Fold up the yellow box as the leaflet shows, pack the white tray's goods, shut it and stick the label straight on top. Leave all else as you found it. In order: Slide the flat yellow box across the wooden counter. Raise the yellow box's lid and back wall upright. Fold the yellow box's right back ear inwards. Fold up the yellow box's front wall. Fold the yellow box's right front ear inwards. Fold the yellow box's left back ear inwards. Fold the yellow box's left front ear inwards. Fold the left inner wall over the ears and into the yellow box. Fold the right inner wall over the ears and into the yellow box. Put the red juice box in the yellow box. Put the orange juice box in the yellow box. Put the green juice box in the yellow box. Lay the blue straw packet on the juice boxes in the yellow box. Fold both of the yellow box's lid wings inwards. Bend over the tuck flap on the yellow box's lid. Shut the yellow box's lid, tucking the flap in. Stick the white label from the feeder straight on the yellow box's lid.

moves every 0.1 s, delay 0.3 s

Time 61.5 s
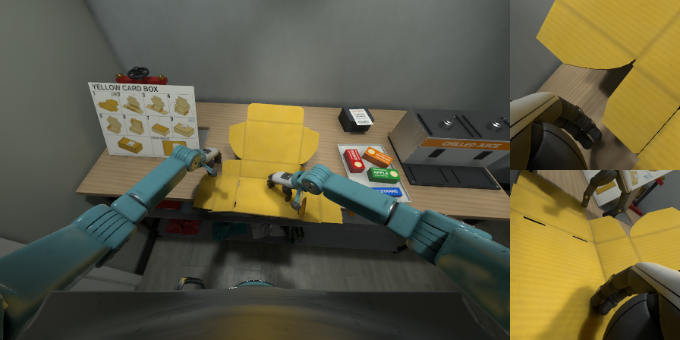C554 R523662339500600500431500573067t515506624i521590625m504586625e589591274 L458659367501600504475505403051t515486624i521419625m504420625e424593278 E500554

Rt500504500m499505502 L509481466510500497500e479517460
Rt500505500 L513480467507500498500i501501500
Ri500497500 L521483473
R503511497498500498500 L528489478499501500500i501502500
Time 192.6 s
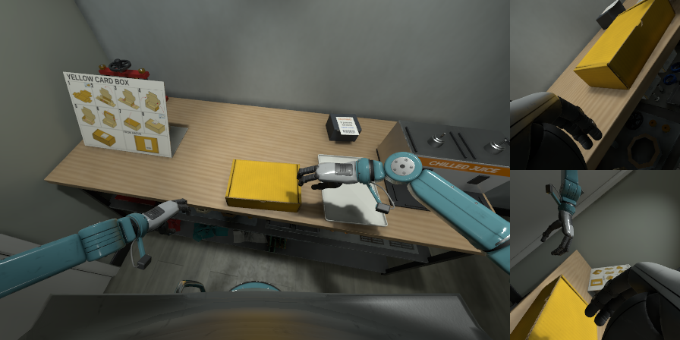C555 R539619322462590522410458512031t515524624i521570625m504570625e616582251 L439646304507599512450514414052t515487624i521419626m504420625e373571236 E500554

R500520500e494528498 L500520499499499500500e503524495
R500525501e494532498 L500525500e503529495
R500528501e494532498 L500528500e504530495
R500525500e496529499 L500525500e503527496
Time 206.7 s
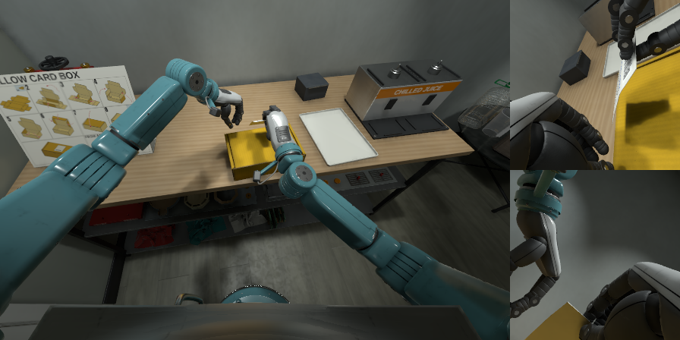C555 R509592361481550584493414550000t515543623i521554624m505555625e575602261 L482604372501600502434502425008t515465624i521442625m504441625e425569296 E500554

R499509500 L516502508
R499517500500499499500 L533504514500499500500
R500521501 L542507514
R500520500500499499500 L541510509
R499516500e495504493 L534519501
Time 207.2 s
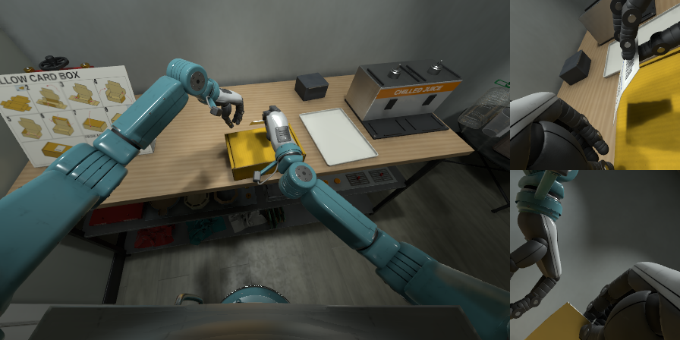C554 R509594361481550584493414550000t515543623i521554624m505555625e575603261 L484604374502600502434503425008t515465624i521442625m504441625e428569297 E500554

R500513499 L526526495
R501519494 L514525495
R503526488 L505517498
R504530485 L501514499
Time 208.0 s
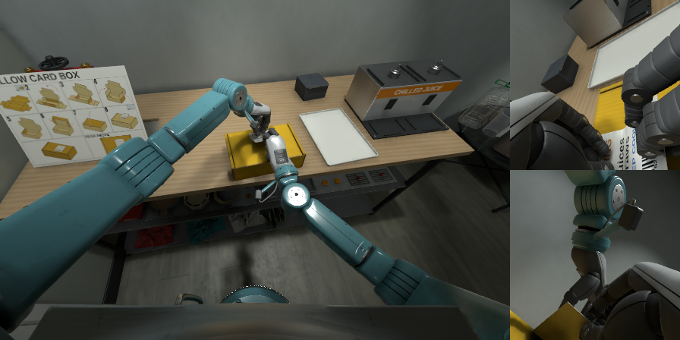C554 R509612357481550584491414550000t515543623i521554624m505555625e573606253 L504618376501600502435502424008t515465624i521442625m504441625e448567298 E500554

L507486471
L505495476
L502507491
L500514499
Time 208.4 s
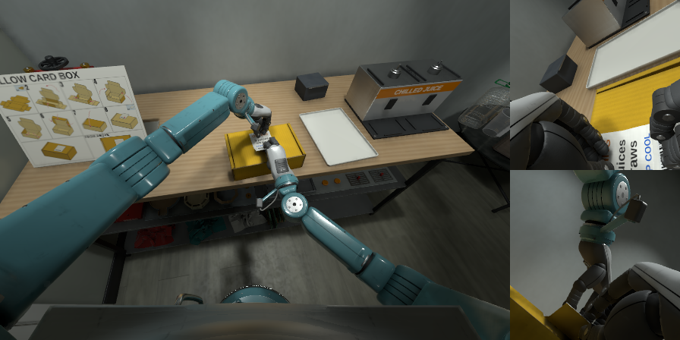C555 R510616354481550584491414550000t516543623i521554624m505555625e573606251 L505617373501600502435502424008t515465624i521441625m504441625e444568298 E500554

L500514500
R500499500501500499500t501507498m499498499 L500509500
Rt501508497 Lt499500500
hold
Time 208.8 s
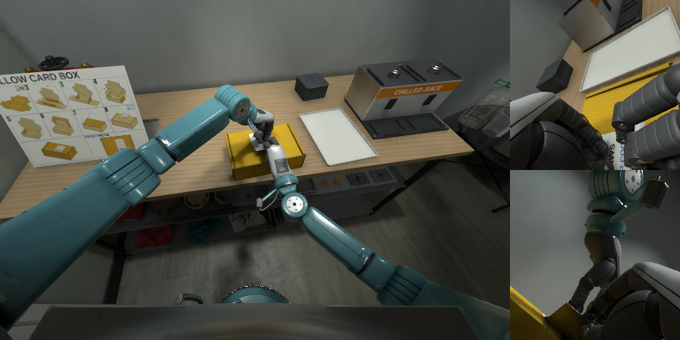C555 R510617354481551584491414550000t516543624i521554624m505555625e573606251 L506618367501600502435502424008t516465624i521441625m504441625e440572296 E500554

Ri500497499
Rt500506498m500499500
Rt500502500i500499500 L499507500
R501497499t500499500i500501500m500501500 L499508500
Rt500499500 L499509500
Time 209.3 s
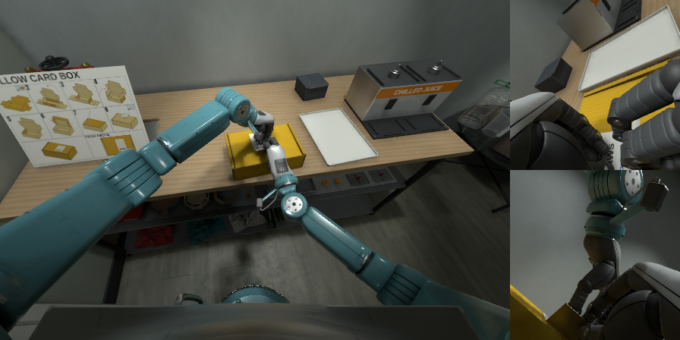C554 R510617355481550584490414549000t516542624i522554624m504555625e573606251 L507619367502600502435503424009t515465624i521441625m504441625e441572296 E500554

R500497500t500499499i500503500m500503500 L499510500
Rt500499499i500503500m500503500 Lt500499500
R500498500t500495499i500507500m500506500
Rt500493499i500506501m500505500
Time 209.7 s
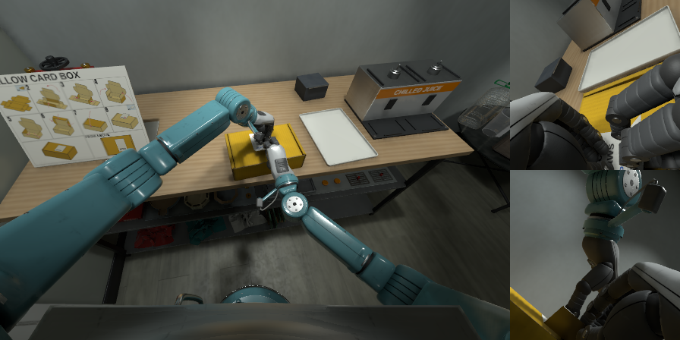C554 R510616355481550584490413549002t516538625i522555624m504556625e574606251 L507619368502600502435503424009t515465624i521441625m504441625e441572296 E500554

R501499500t499494499m500504500
Rt499496499
hold
Ri500501500 Lt500498500
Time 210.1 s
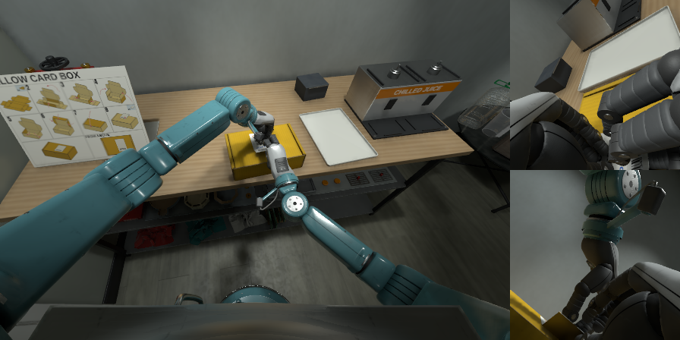C554 R510615355481550585490413549016t516530624i522561625m504561625e574606251 L507619368502600502435503424009t515465624i521441625m504441625e441572296 E500554

R501500499t499502500 Lm501500500
R501500498
R501500497t499503500
R501500497t499504500m501501501 Lm499500500
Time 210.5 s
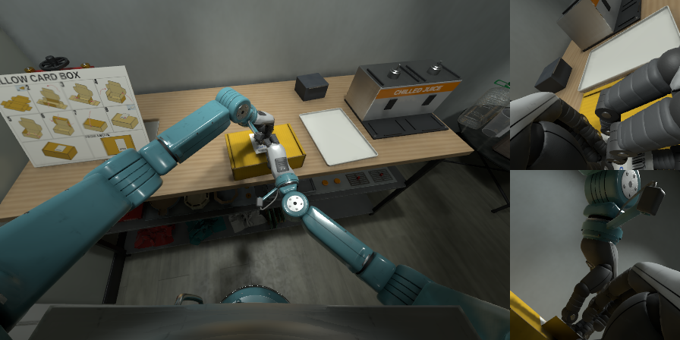C554 R510615355481550585490413549021t515527624i522563625m503563625e574606251 L507619368502600502435503424009t515465624i521441625m504441625e441572296 E500554

R501499496 Lm499500500
R501499496t499504499
R501499496
R502499496t500504499
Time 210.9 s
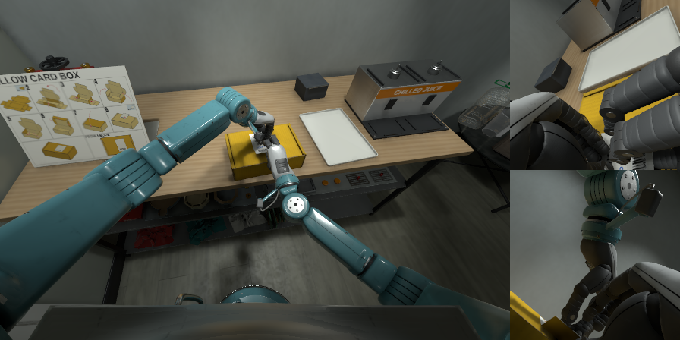C554 R510615354481550585491413549020t515528625i522563625m504563625e574607251 L507619367502600502435503424009t515465624i521441625m504441625e441572296 E500554

R502500497t501500500
R501500498 Lt501498500
R501500498
R501501499
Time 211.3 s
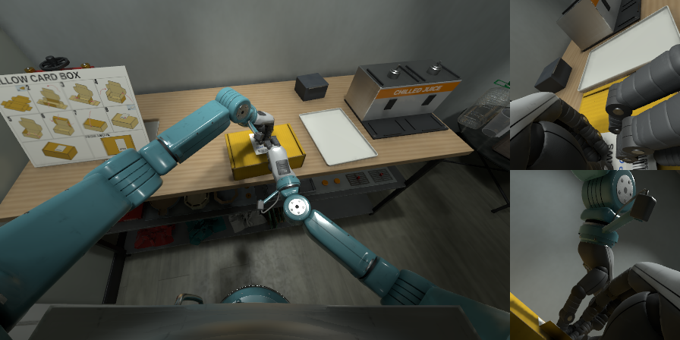C554 R511614352481550585490413549016t515532624i522563625m504564626e575607249 L507619368502600502435503424008t515465624i521441625m504442625e441572296 E500554

R500501500
hold
hold
Lt501498500
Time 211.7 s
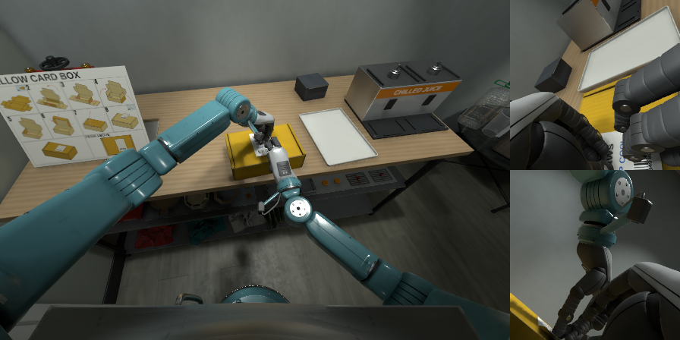C554 R511614351481550585490413549017t515531624i522563625m504564626e576607248 L507619368502600502435503424008t515465625i521441625m504442625e441572296 E500554

hold
R500501502
R500501503
Lt502498500
hold
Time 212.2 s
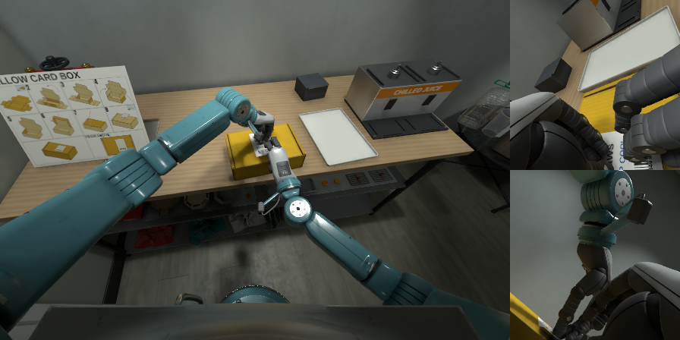C554 R511614351481550585490413549017t515531624i522563625m504564626e575607248 L507619368502600502435503424008t515465625i521441625m504442625e441572296 E500554

hold
R514497490 L499508500
R526494483499497499500 L500506500500501500500
R529495494495487496500e549483499 Lt501499499
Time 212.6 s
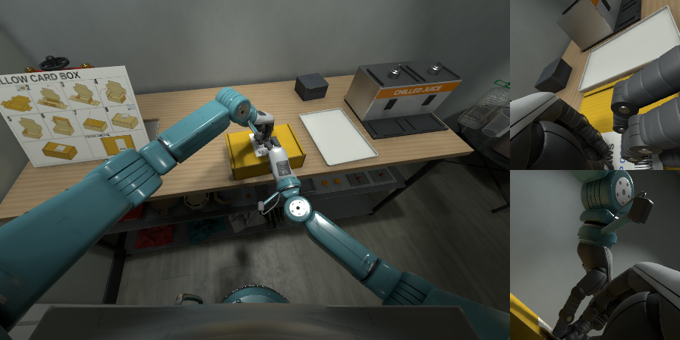C554 R511614351481550585490413549017t515531624i522563625m504564626e575607249 L507619368501600502434503424008t515465625i521441625m504442625e441572296 E500554

R525497511492477493500e556470523
R519499518491472491500
R515500518490471490500
R514500518490470490500 L499505500
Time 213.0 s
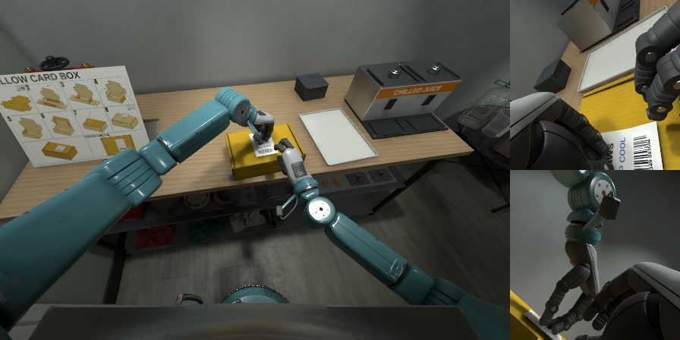C554 R520612348473555579481416551017t515531624i522563625m504564626e587604246 L507619368501600502434503425008t515464624i521441625m504442625e441572296 E500554

R514501519490471490500
R513502519490471490500
R512501519490471490500
R510501517490472490500
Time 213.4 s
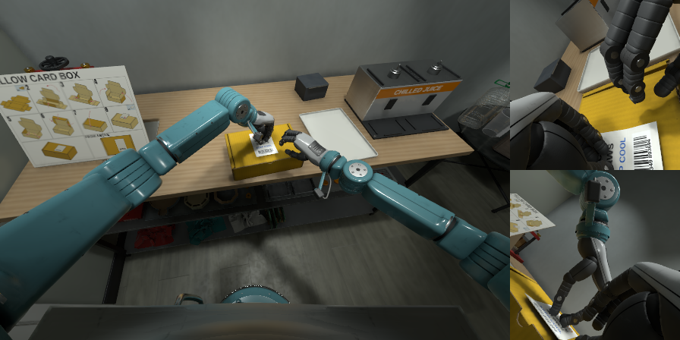C554 R525613354453569554448428546017t515531624i522563625m504564626e605587261 L507619367501600502434503425008t515465624i521441625m504442625e441572296 E500554

R509502515491473491500
R506504510493481494500 Lt501499500
R502509504
R501513500
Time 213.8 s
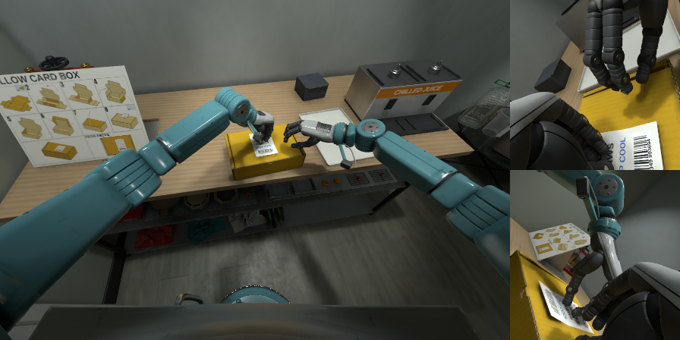C554 R530613360448582523423443528017t515531624i522563625m504564626e601576278 L507619367501600502434503425008t515465624i521441625m504442625e441572296 E500554

R501513500 L500505500500499500500m501500500
R501510501500500499500 L494505506500489500500
L486504513500476500500
R499505500t499496501 L483504513500471500500t499499500
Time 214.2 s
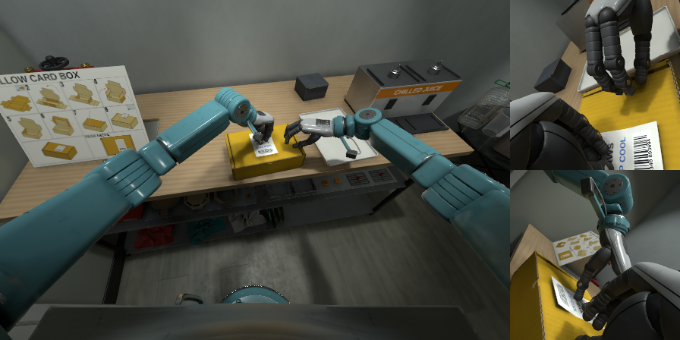C554 R531617362448584513418446521017t515531624i522563625m504564626e592573287 L507619367501600502434503425008t515465624i521441625m504442625e441572296 E500554

L485504506500472500500t498500500m499499500
Rt498494502 L492505493500481500500t497501500
Rt498493502 L499505480t497501501
L504506473t498502501e489512492
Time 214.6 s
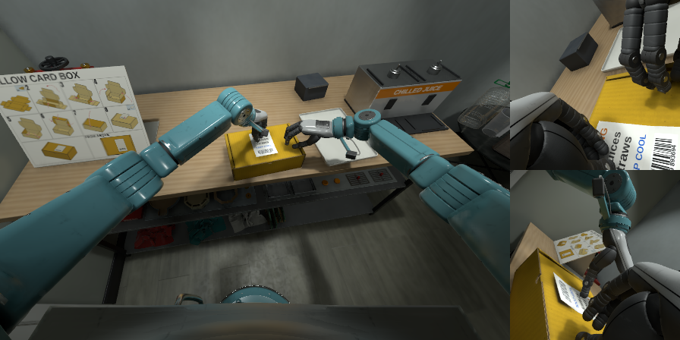C554 R531618362449585513418447521014t516534623i522563625m504564626e591573287 L502619371501600503461503408006t518463624i521442625m505442625e441573295 E500554

Rt498492502 L506506471
Rt497492502 L508506472t499505501
Rt497492502 L511506475
Rt497491501 L513506488t500506502i500501500
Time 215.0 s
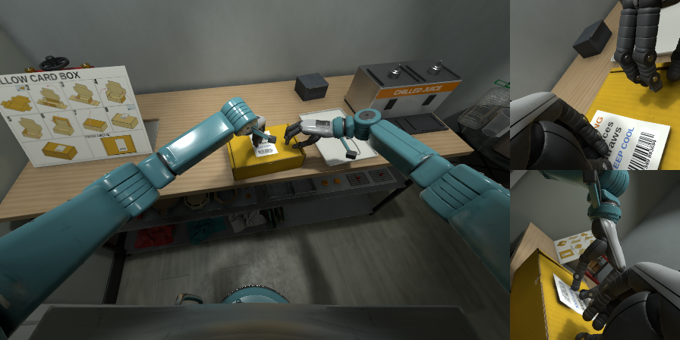C554 R531618362449585513418447521015t516533624i522563625m504564626e591573287 L502619363501600504472504404005t514461624i521441625m504441625e438578293 E500554

Rt497491501 L515505504t501506502
Rt497490501 L509505517t504506502
L501505525t507503501
L494505529t507498500
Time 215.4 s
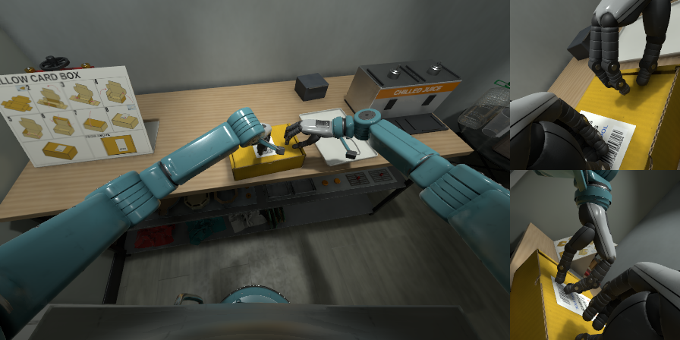C554 R531617362449585513418447521016t515532624i522563625m504564626e591573287 L507619356501600503472504404008t510464624i521442625m504441625e438581290 E500554

Rt498490502 L492505531500499500500t505493499
L493505531t501491498
Rt498489502 L495505530t499490497e515481509
L503505520t498490497e514482508
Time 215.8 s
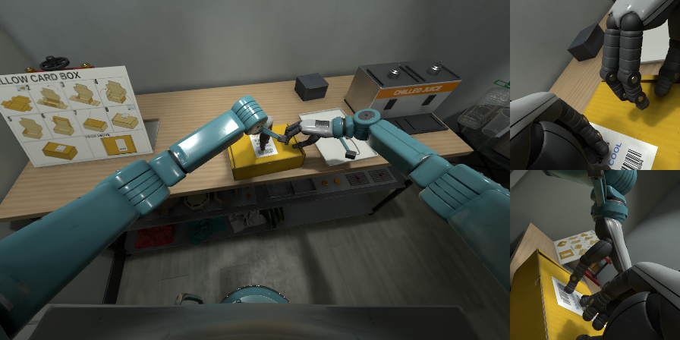C554 R531617362449585513418447521016t515532624i522563625m504564626e591573287 L508619366501600502471502404017t517474626i521442625m504441625e444576294 E500554

L513505507t497492498e514487505
Rt498488502 L517505492t498496498i500499500e504497502
L513505480t500497499i500501500m500501500e490504500
L508505473t499503501i500498500m500500501e482506499
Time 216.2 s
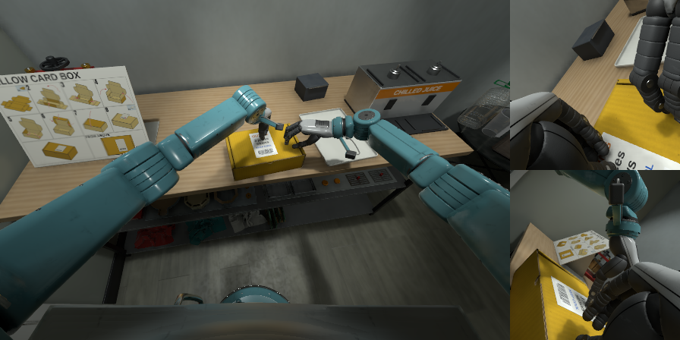C554 R531617362449585513418447521016t515532624i522563625m504564626e591573287 L508619375501600502472502404008t517465624i521443625m504441625e450569297 E500554

Rt498487502 L507505470e483507498
L507506470
Rt497487502 L507506471
L504506479t500503501
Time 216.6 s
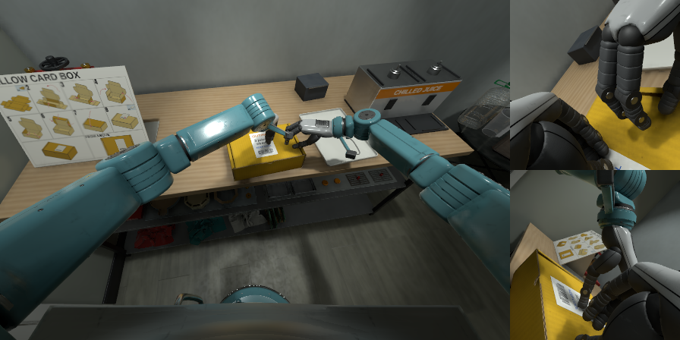C554 R531617362449585513418447521017t516532624i522563625m504564626e591573287 L513619366501600503472503404006t515463623i521442625m504442625e448568297 E500554

hold
Rt497487502 L500505498
Lt501504501
R500501501500500500500
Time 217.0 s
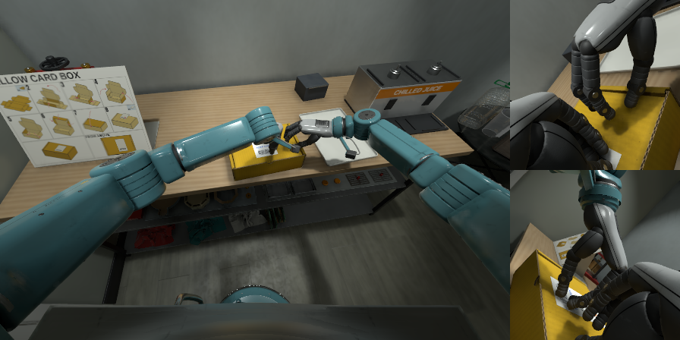C554 R531617362448585513418447521017t515531624i522563625m504564626e591573287 L515619357501600503472504404006t515463624i521441625m504442625e443572296 E500554

Rt497487502 Lm501500500
Rt497488502 Lt501504502
hold
Rt498491501 Lm500499501
Lt501506501
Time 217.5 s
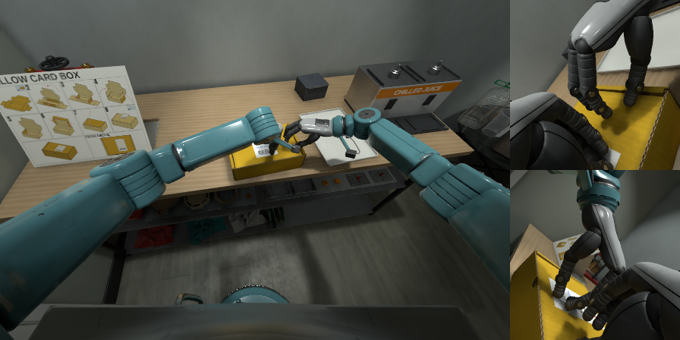C554 R531616362448585513418447521020t515528625i522563625m504564626e591573287 L515619357501600503472503404007t515464624i521441625m504442625e443572296 E500554

R500501501500500500500t498492500 Lm499500500
Rt498493500
Rt498495500 Lt501506501
R501502500t498497500
Rt499498500 Lt501506502
R500500501t499499500 Lt501506502m500499501
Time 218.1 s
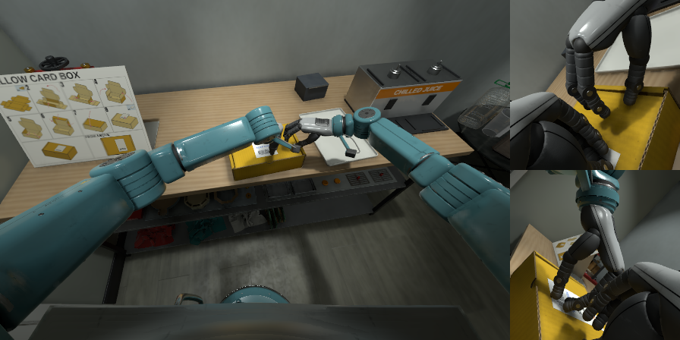C554 R531616362448584513418446520023t514525625i522563625m504564626e591573287 L515619357501600503472503404007t515464624i521441625m504442625e443572296 E500554

Rt499500500 Li500500501
Rt500502500
Rt501504499 Lm500498500
Rt501503499i499502500m500502499 Lt501507501
Rt501496499i499508500m500507499 L500503499t501513501i500493500m500492500
R500501500t501489500i500513500m500513500 L499498499t501520500i500486499m500489500
R501503499t501486500i500514500m500514500 L494483498501501500500t501525499i501478499m500485500
R502505498i500510500 L486465497502502500500t500521498i500482499m500485500
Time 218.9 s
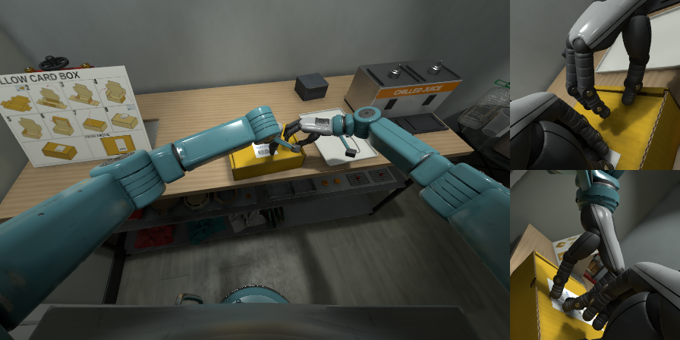C554 R531616362448585513418447521021t514528624i521564625m504564625e591573287 L515619357501600503472503404009t515465625i521442626m504441625e443572296 E500554

R503505498t500489500 L471465492503503499500t499506499i500491500
R503503499499501499500t500487501 L456478487505504498500t499498500
R507489500498503497500t501486501 L447487484506505497500t499495501e436502486
R514471500498506495500t500485501 L445489483506505497500e435499481
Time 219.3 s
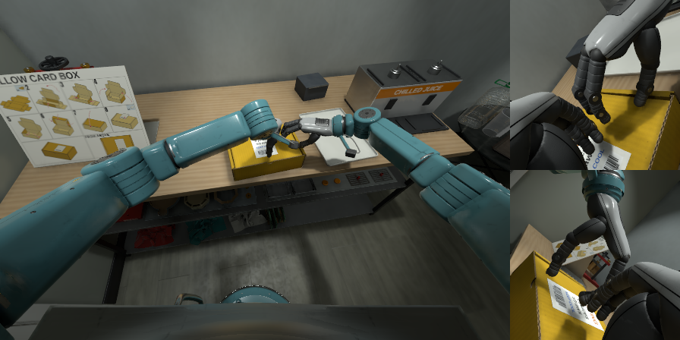C554 R531616362448584514418446520041t515522623i521579625m504579625e591573287 L512612355501600504471504404051t516490624i521422625m504425625e439570297 E500554

R526464502496512492500t500494500 L446488483506505498500t500498500e438496476
R537470503494517488500t500502500 L446489483506506498500e440494470
R543476504493520486500t500505500 L446489484507506498500e442489465
R544478504493521485500 L446489484506505497500
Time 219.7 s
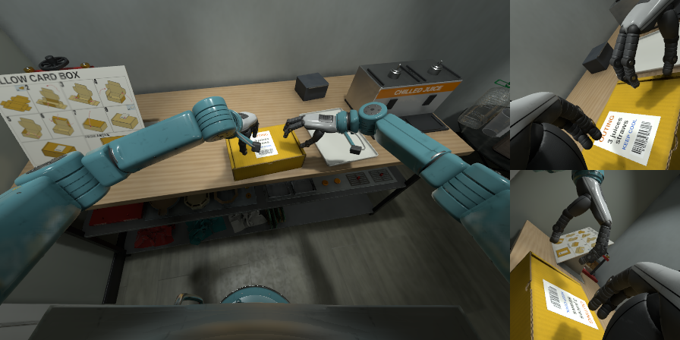C555 R534611362452587514417450525055t515510624i521580625m504580625e597570285 L492604350506599513465514407053t515488625i521419625m504420625e414570292 E500554

R531484503495516489500 L462492488504504498500
R514493502 L484496495
Rt500501500 L498500500500500500500
hold
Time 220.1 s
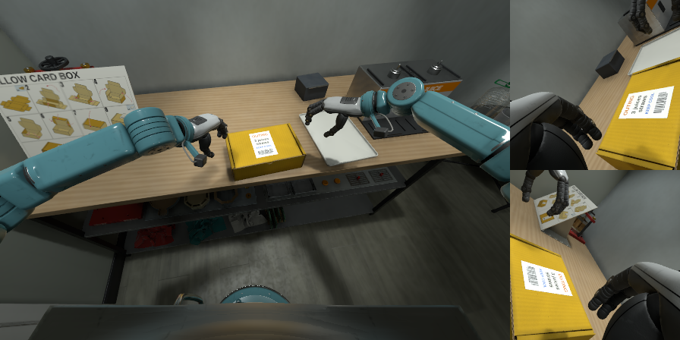C555 R552600364474595516420470551053t515512624i521580625m504580625e612556280 L469599343510597522458524412052t515486624i521419625m504420625e389566277 E500554

hold
hold
R499501499
R499500498
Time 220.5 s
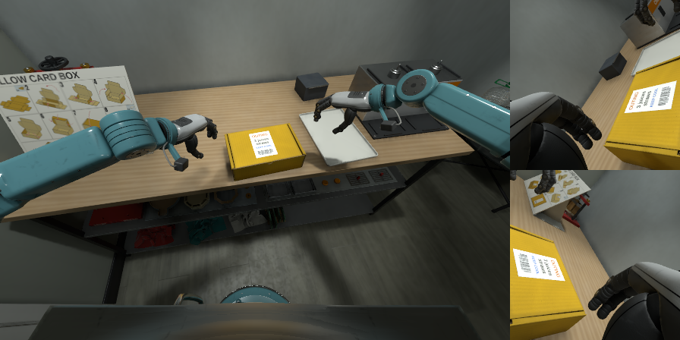C555 R555598364479597515422474557052t515513624i521580625m504580625e613553279 L465598342511597523457526413052t515487624i521419625m504420625e385565274 E500554

R499500498
hold
hold
hold
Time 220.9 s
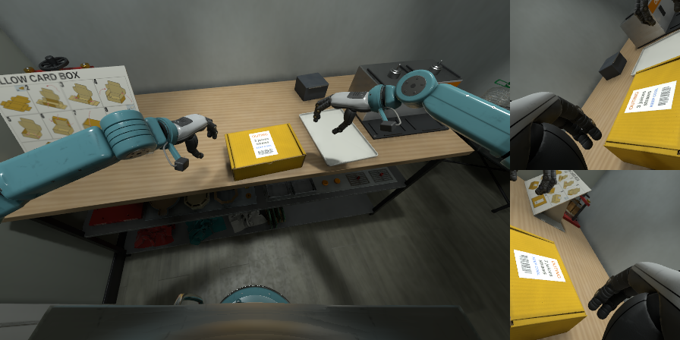C555 R555598364479597515422474557052t515513624i521580625m504580625e613553279 L465598342511597523457526413052t515487624i521419625m504420625e385565274 E500554

hold
hold
hold
hold
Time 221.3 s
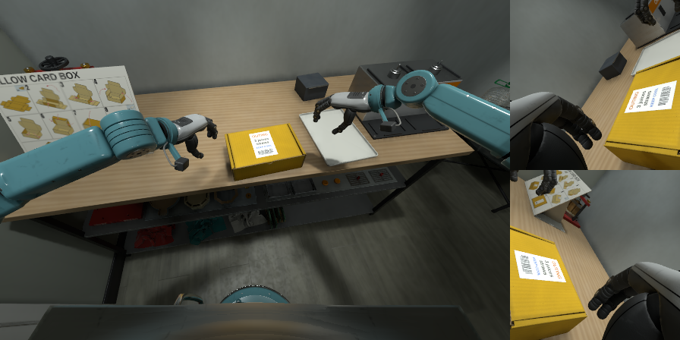C555 R555598363479597516422474557052t515513624i521580625m504580625e614553279 L465598342511597523457526413052t515487624i521419625m504420625e385565274 E500554

hold
hold
hold
hold
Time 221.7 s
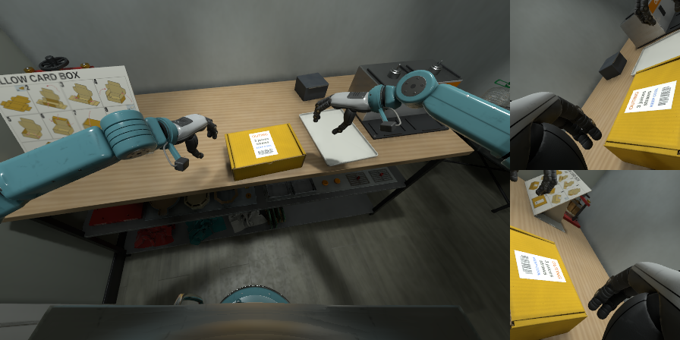C555 R555598363479597515422474557052t515513624i521580625m504580625e614553279 L465598342511597523457526413052t515487624i521419625m504420625e385565274 E500554

done
